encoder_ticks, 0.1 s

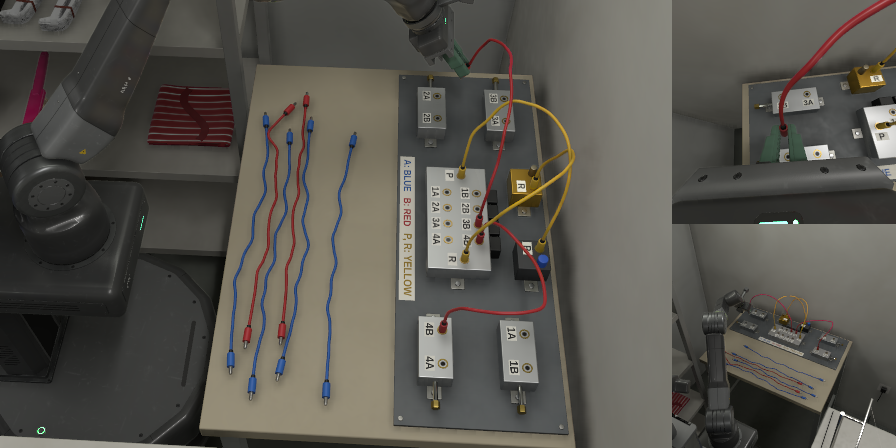R joints -31 49 58 -26 46 46, 758 268 916, 56 -2 -83, -4 -100 0, 11. Torso joints 329. Base. Camera 584 -811 1948, -3 57 -82, 100 5 0
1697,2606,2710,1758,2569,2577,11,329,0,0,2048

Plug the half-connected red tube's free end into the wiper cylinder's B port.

1717,2658,2672,1682,2489,2613,0,329,0,0,2048
